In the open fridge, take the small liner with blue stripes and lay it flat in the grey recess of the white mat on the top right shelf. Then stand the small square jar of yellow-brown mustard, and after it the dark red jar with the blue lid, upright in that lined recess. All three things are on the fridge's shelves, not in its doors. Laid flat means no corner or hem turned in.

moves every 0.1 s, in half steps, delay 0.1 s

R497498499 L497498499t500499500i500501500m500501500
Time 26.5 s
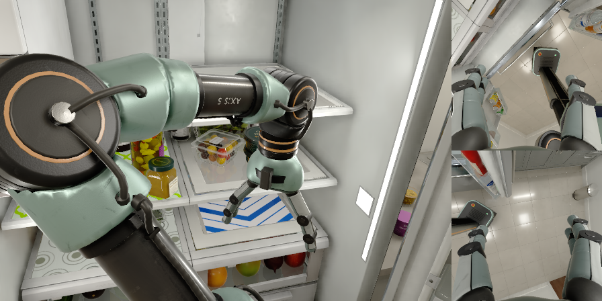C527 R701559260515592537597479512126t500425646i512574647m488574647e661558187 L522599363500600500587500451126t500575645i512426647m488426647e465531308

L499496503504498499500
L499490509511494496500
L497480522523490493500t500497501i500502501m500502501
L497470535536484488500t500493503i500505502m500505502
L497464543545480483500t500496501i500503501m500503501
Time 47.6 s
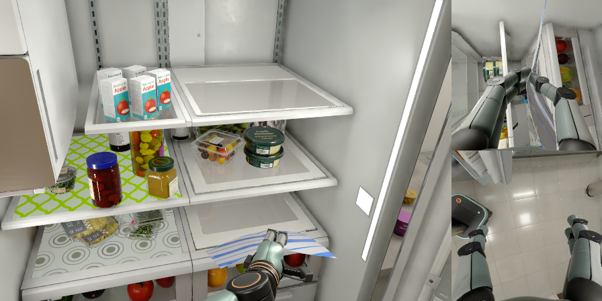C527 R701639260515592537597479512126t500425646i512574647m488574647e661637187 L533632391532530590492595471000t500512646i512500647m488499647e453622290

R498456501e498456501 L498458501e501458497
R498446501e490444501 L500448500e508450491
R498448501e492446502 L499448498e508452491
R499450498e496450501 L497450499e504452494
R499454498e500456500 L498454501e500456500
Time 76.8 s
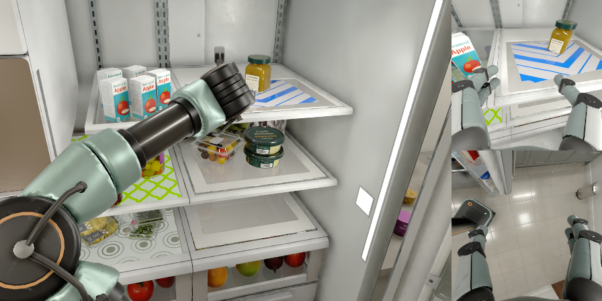C527 R701582260515592537597479512126t500425646i512574647m488574647e661580187 L497562421491534593599499510091t500555645i512446647m488446647e453564310

L448524431496446499500
L450522436496450499500
L454520441496454499500
L467516456496466499500
L478510471496476499500
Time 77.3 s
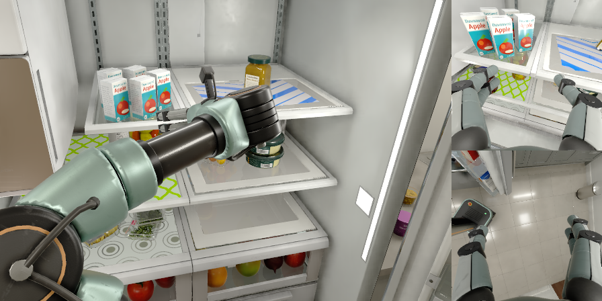C527 R701582260515592537597479512126t500425646i512574647m488574647e661580187 L484568405453536580586499551091t500555645i512446647m488446647e457559301

L487506487
L494502496
hold
hold
hold
hold
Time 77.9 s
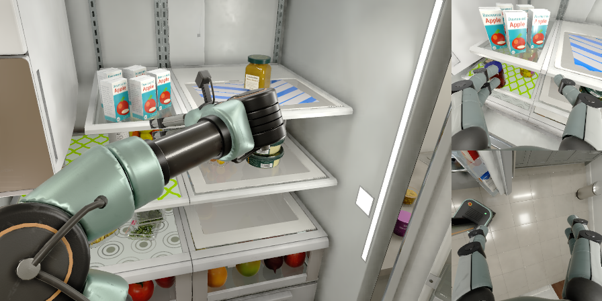C527 R701582260515592537597479512126t500425646i512574647m488574647e661580187 L482569402447538576582500557091t500555645i512446647m488446647e458558300

hold
L498500501
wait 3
R497502499 L500502500
R497512499e500512500 L500512500e503510501
R500524500e500526500 L497526499e502524499
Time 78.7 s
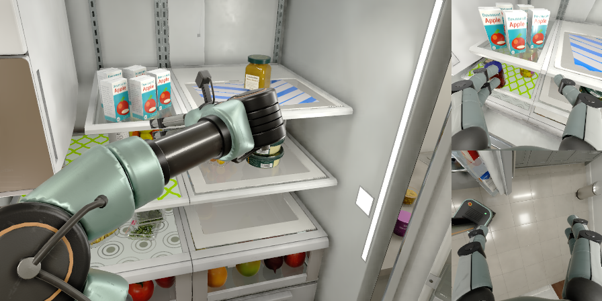C527 R701582260515592537597479512126t500425646i512574647m488574647e661580187 L482569402447538576582500557091t500555645i512446647m488446647e458558301

R500538500e500540500 L497538499e500538500
R499548498e508554499 L497548499e497546503
R497554499e510560499 L497554499e496550506
R497548499e504552499 L497548499e499546503
R497544499e502546499 L500544500e501544502
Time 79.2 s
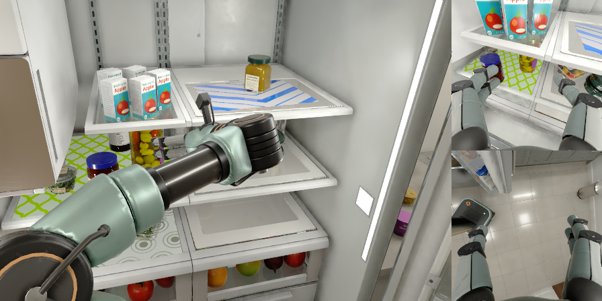C527 R701592260515592537597479512126t500425646i512574647m488574647e663592187 L482580402447538576582500557091t500555645i512446647m488446647e457568301

R497540499e498540501 L499542498e502540499
R500540500e498540501 L497542499e502540499
R500542500e500544500 L497544499e500544500
R497542499e500544500 L498542501e502542499
R497542499e500544500 L497542499e502542499
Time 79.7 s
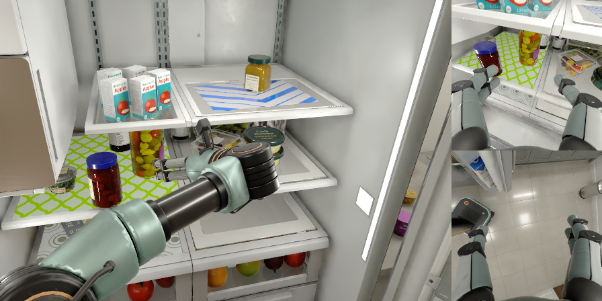C527 R701604260515592537597479512126t500425646i512574647m488574647e663603187 L482591402447538576582500557091t500555645i512446647m488446647e457579302

R497540499e498540501 L497540499e504542499
R499540498e498540501 L497540499e502540499
R497540499e496540501 L497540499e506540498
R498530501e488524502 L500530500e510534492
R498516501e488514502 L499518498e509522495
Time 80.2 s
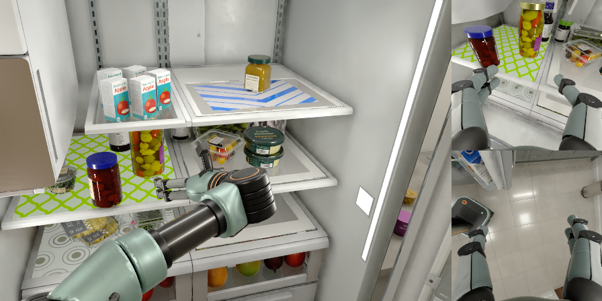C527 R701615260515592537597479512126t500425646i512574647m488574647e663614187 L482602402447538576582500557091t500555645i512446647m488446647e458590301

R499504498 L497506499
hold
hold
hold
L490502501500494500500
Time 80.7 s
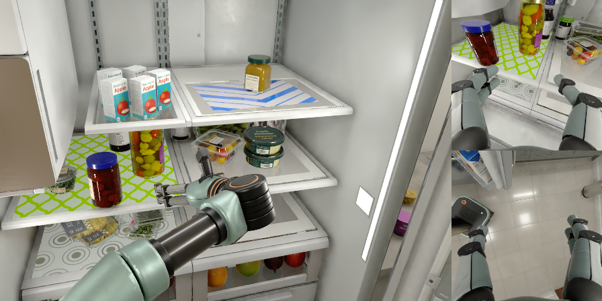C527 R701617260515592537597479512126t500425646i512574647m488574647e661615187 L482604402447538576582500557091t500555645i512446647m488446647e458593301

L478506503500486500500
L456512506499476498500
L438516510499464498500
L422520513499456498500
R498498501 L416522515498452501500
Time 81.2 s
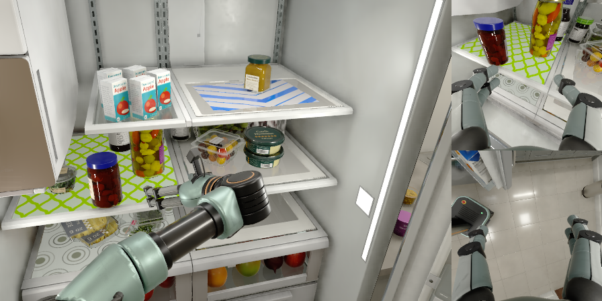C527 R701617260515592537597479512126t500425646i512574647m488574647e662615187 L473606403436539567572499569091t500555645i512446647m488446647e457595307

L418522512500452500500
L426520511500456500500
L446514507500468500500
L465508503500480500500
hold
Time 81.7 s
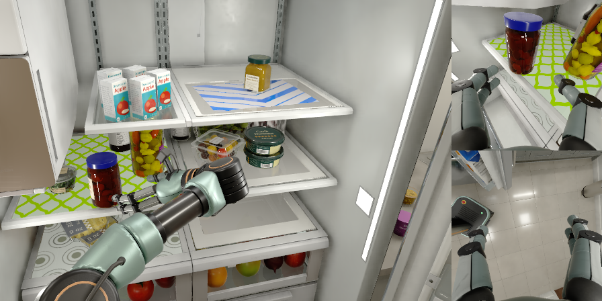C527 R701617261515592537597479512126t500425646i512574647m488574647e661615187 L454612406417540539542500591091t500555645i512446647m488446647e455600321

L495498497
hold
hold
L489500504i500501500
L475500508t500499500i500499500
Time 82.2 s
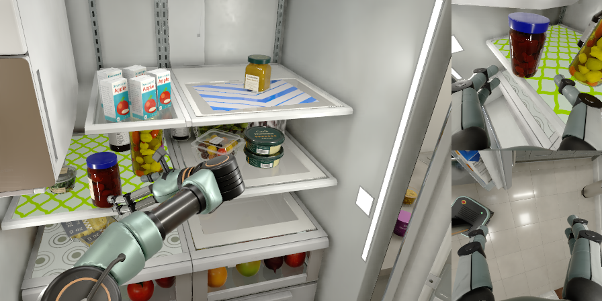C527 R701617260515592537597479512126t500425646i512574647m488574647e661615187 L452612406415539535538500592091t500555645i512446647m488446647e455601322

L460502513t500495500i500503500m500503500
L449502519t500498500m500502500
L445502520t500495500i500505500m500505500
L445502520t500501500i500501500m500501500
L457500516t500497500i500503500m500504500
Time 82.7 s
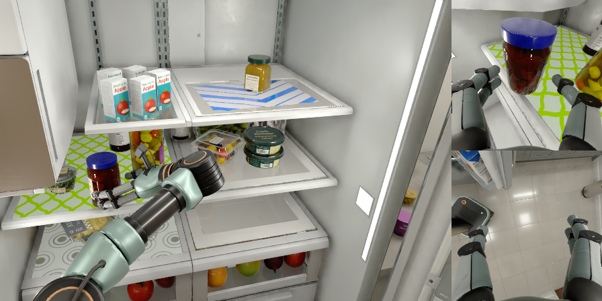C527 R701617260515592537597479512126t500425646i512574647m488574647e661615187 L441613411415540535539500592084t500551645i512449647m488449647e449610326

L468500511t500501500i500499500m500499500
L482498504t500501500
Li500499500
hold
hold
hold
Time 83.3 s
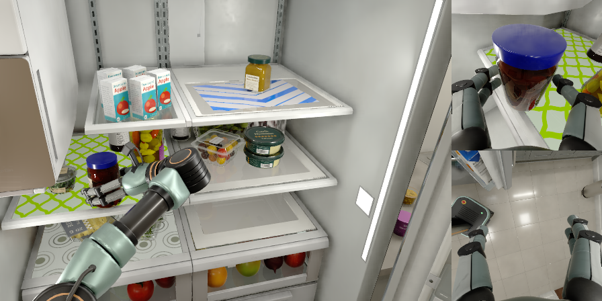C527 R701617260515592537597479512126t500425646i512574647m488574647e661615187 L436613413415540535539500592085t500552646i512449647m488449647e446616328

hold
L501498497
L501496497
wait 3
Lt500495500i500504500m500504500
Lt500494500i500505500m500505500
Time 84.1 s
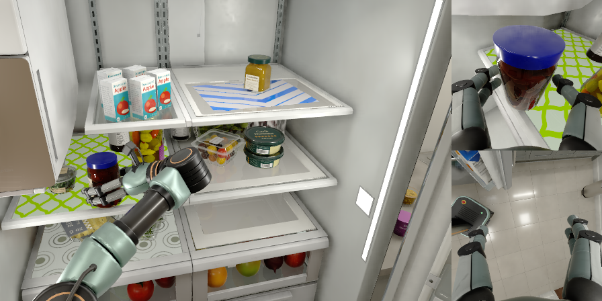C527 R701617260515592537597479512126t500425646i512574647m488574647e661615187 L436613413415539535539500592085t500552646i512449647m488449647e447615328

Lm500505500
Li500505500m500505500
Li500505500m500505500
Lt500499500i500505500m500505500
Lt500498500i500505500m500505500
Lt500497500i500505500m500499500
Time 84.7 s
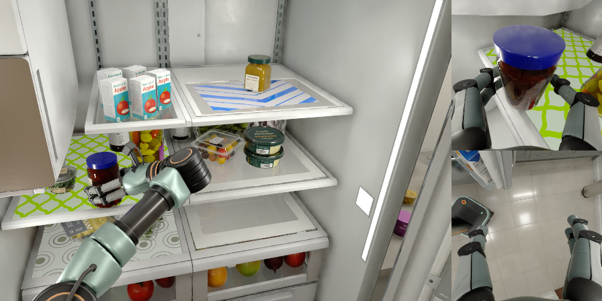C527 R701617260515592537597479512126t500425646i512574647m488574647e661615187 L436613413415539535538500592072t500546646i512458647m488457647e447615328

Lt500495500i500505500m500499500
Lt500495500i500501500m500499500
Lt500495500
Lt500495500
Lt500495500
Lt500495500
Li500504500m500504500
Lt500486497i500513498m500513499
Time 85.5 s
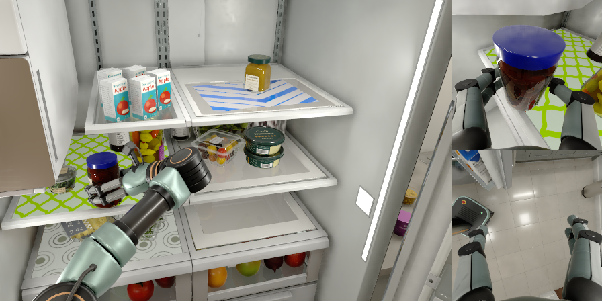C527 R701617260515592537597479512126t500425646i512574647m488574647e661615187 L436613413415539535538500592060t500536646i512460647m488457647e447615328

Lt500476493i500521496m500521497
Lt500473492i500523496m500522497
Lt500472491i500524495m500523496
Lt500473492m500524496
hold
Li500525495
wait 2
L506490494
L514480491
L530476484
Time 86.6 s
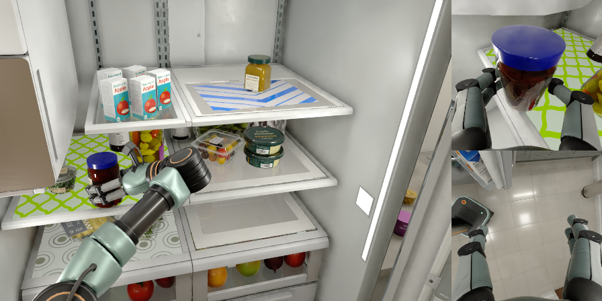C527 R701617261515592537597479512126t500425646i512574647m488574647e661615187 L436613413415540535539500592057t500534645i512461646m488458646e447615328

L549474476
L572474468500512500500
L584472466500526500500
L588472467500540500500
L585470470500548500500
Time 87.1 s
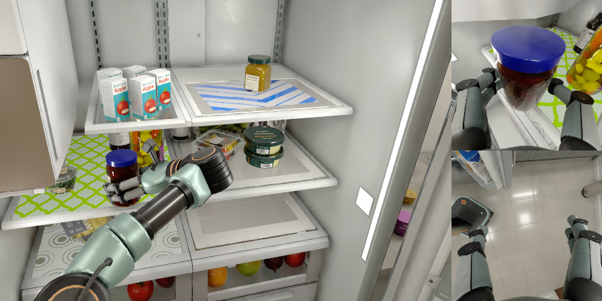C527 R701617261515592537597479512126t500425646i512574647m488574647e661615187 L450607408418539542546500589057t500534645i512461646m488458646e453603320

L584468473500554500500
L582468473500556500500
L577470477502552499500
L573470478501550497500
L554476485499538498500
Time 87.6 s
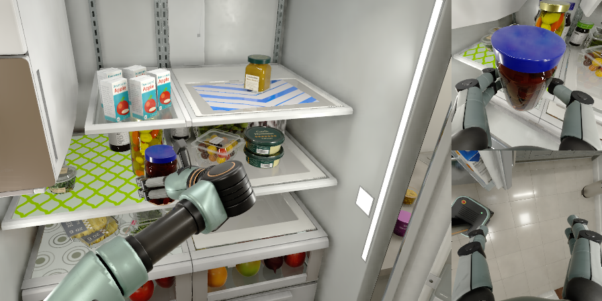C527 R701617260515592537597479512126t500425646i512574647m488574647e661615187 L472601402444539573580500560057t500534645i512461646m488458646e452599304

L536482488500526500500
L517490494
hold
L499496498500502500500
hold
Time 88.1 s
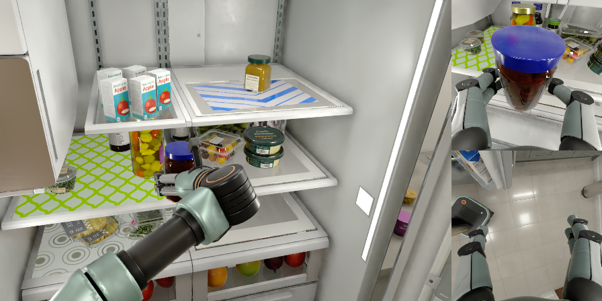C527 R701617260515592537597479512126t500425646i512574647m488574647e661615187 L481598400459539583590500544057t500534645i512461646m488458646e452599297

hold
L499494498
R499492498e500492500 L499488498e502490499
R499476498e500478500 L499474498e501476497
R499460498e500462500 L499458496e501462497
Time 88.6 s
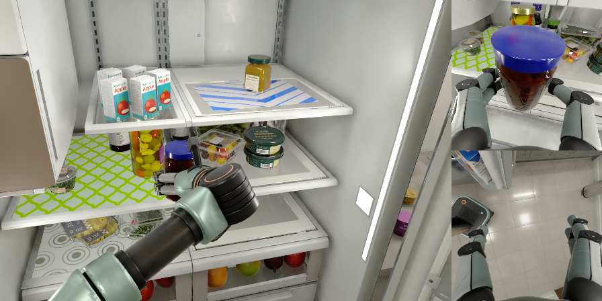C527 R701616261515592537597479512126t500425646i512574647m488574647e661615187 L481597401460539583590500543057t500534645i512461646m488458646e452599297

R499450498e496448501 L499446496e504450494
R499442498e490440503 L499440496e510444492
R499446498e492444502 L501442497e508446493
R501454497e500456500 L499452498e501454497
R501456497e502458499 L499454498e500456500
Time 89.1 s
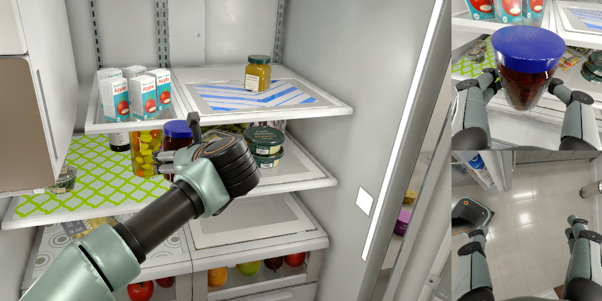C527 R701604261515592537597479512126t500425646i512574647m488574647e660602188 L481585401460539583590500543057t500534645i512461646m488458646e453587296

R499456498e502460499 L501456497e500458500
R499454498e500456500 L501450496e501454497
R499454496e502458499 L499452496e499454498
R499464496e510470497 L499460496e495462504
R499478498e512484498 L499476496e492476507
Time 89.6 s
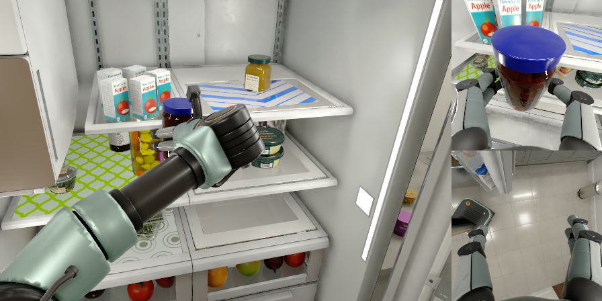C527 R701592261515592537597479512126t500425646i512574647m488574647e660590188 L481573401460539583590500543057t500534645i512461646m488458646e453575296

hold
hold
hold
hold
hold
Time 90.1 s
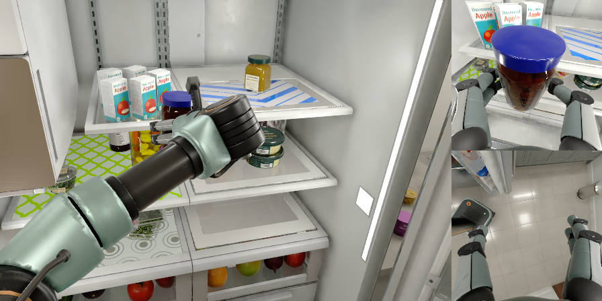C527 R701590261515592537597479512126t500425646i512574647m488574647e661588187 L481571401460539583590500543057t500534645i512461646m488458646e452573298

L508486499500506500500
L518474505500516500500
L533454510500530500500
L544438517500542500500
L552428529500550500500
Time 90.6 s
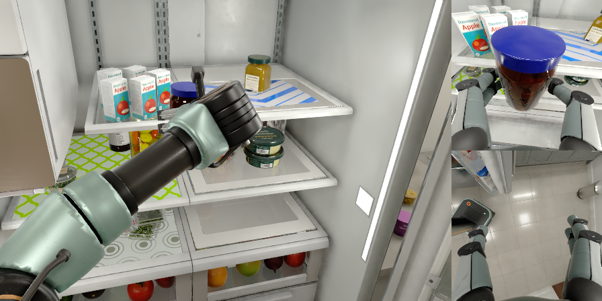C527 R701590261515592537597479512126t500425646i512574647m488574647e661588187 L486565403472539588595500530057t500534645i512461646m488458646e453571295

L554428543500552500500
R499500498 L542450570502544499500
L525472597502532499500
L512492614502522499500
L506500616502516499500
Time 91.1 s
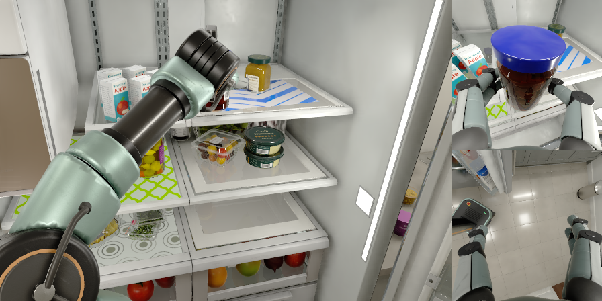C527 R701590260515592537597479512126t500425646i512574647m488574647e662589187 L497553420505540592600500494057t500534645i512461646m488458646e459566302

L506502614502514499500
L506500609502514499500
L506498609502514499500
L505500606500512500500
L504498589500510500500
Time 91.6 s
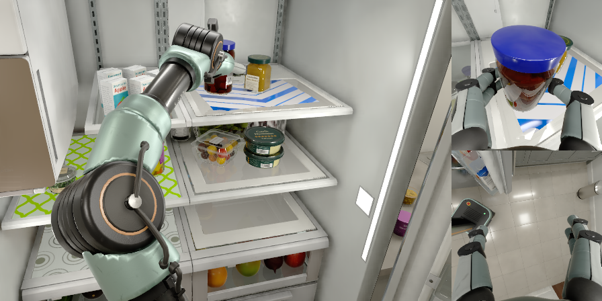C527 R701590261515592537597479512126t500425646i512574647m488574647e662589187 L499555450517539590598500481057t500534645i512461646m488458646e470562323

L503498568502508499500
L501500542504506499500
L500502521502504499500
L499506509
L499510504
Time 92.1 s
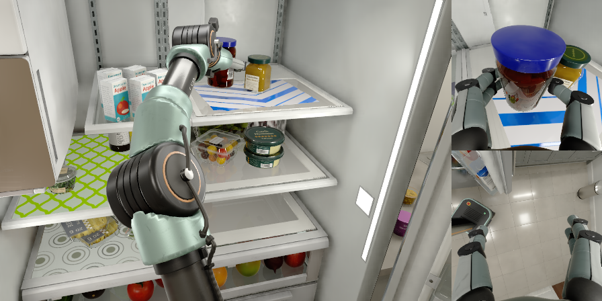C527 R701590261515592537597479512126t500425646i512574647m488574647e662589187 L500557464523539589597500475057t500534645i512461646m488458646e480564338

L501514502
L502512499
L501506497
hold
hold
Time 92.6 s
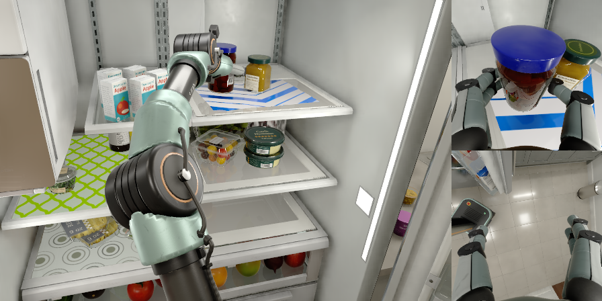C527 R701590261515592537597479512126t500425646i512574647m488574647e661589187 L500560466522539589597500476057t500534645i512461646m488458646e480565339

hold
hold
hold
L500494494
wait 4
L498496494t500486498i500512499m500512499
Lt500499500i500501500m500500501
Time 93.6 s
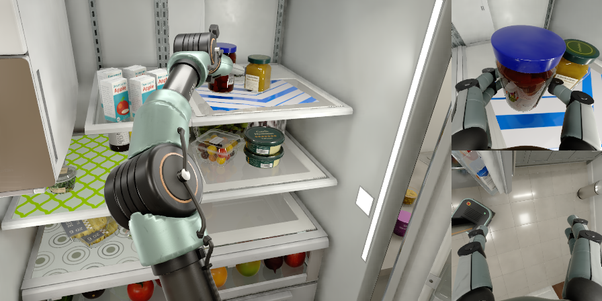C527 R701590261515592537597479512126t500425646i512574647m488574647e661589187 L500560466523539589597500476057t500534645i512461646m488458646e479565339

Lt500501500i500499500m500499500
Lt500502500i500498500m500498500
Lt500503500i500497500m500497500
L501500497t500511500i500493500m500492500
Lt500516500i500488500m500488500
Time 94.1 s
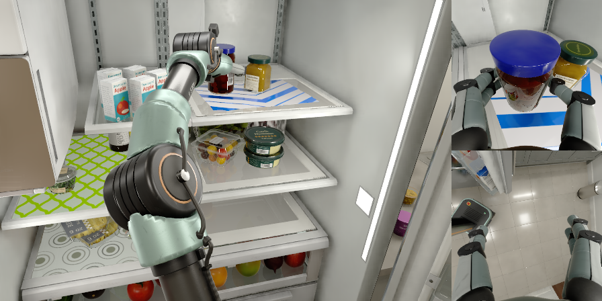C527 R701590260515592537597479512126t500425646i512574647m488574647e662589187 L500559465522539589597500476065t500538645i512457647m488455647e479565339

Lt500513500i500491500m500493500
Li500496500m500499500
hold
hold
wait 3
L497500499
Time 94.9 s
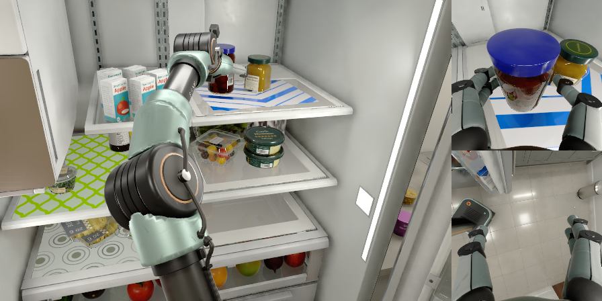C527 R701590261515592537597479512126t500425646i512574647m488574647e662589187 L501560465522539589597500476087t500553645i512448647m488448647e480565339

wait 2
L497498499
hold
L497498497
L495496485
L493496471t500502500i500499500m500499499
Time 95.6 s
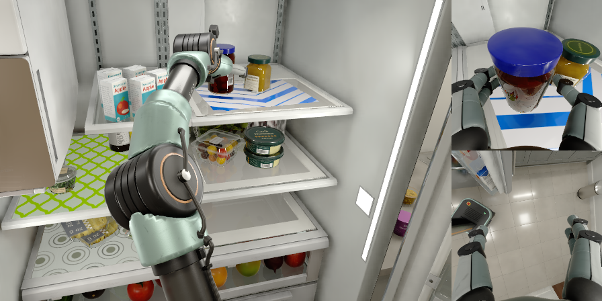C527 R701590261515592537597479512126t500425646i512574647m488574647e661588187 L500560465522539589597500476087t500553645i512448647m488448647e479565339

L486494446
L482492426t500502500i500498500m500498500
L482490413m500498500
L491490408
L510490402
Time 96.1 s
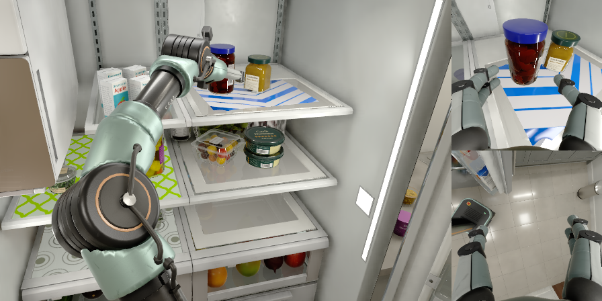C527 R701590260515592537597479512126t500425646i512574647m488574647e661589187 L497559449522539589597500476091t500555645i512447647m488447647e468565327

L525490397500498500500
L534488392
L537488393498498501500
L533490401
L530490412498498501500
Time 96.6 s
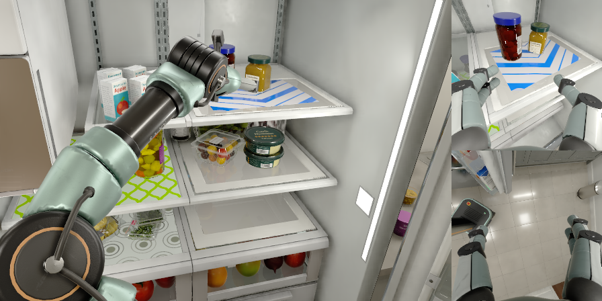C527 R701590260515592537597479512126t500425646i512574647m488574647e661588187 L504556423521539590597500477091t500555645i512447647m488446647e458568309

L520492439
L513496462
L505500484
hold
hold
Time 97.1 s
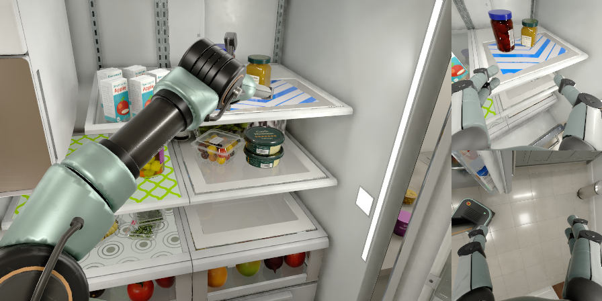C527 R701590260515592537597479512126t500425646i512574647m488574647e661588187 L508555411520539590598500478091t500555645i512447647m488446647e458567298

hold
hold
hold
hold
hold
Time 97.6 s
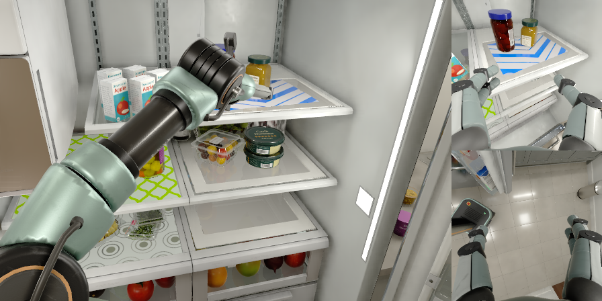C527 R701590260515592537597479512126t500425646i512574647m488574647e661588187 L508555411520539590598500478091t500555645i512447647m488446647e457567299

hold
hold
hold
hold
hold
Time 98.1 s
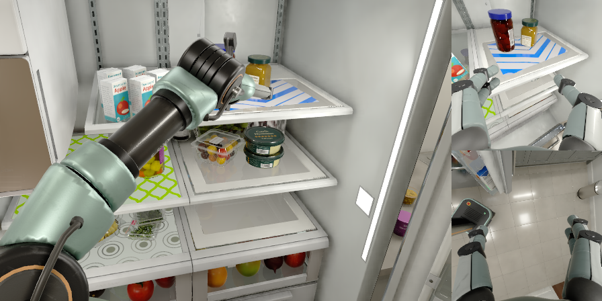C527 R701590260515592537597479512126t500425646i512574647m488574647e661588187 L508555411520539590598500478091t500555645i512447647m488446647e457567299

done
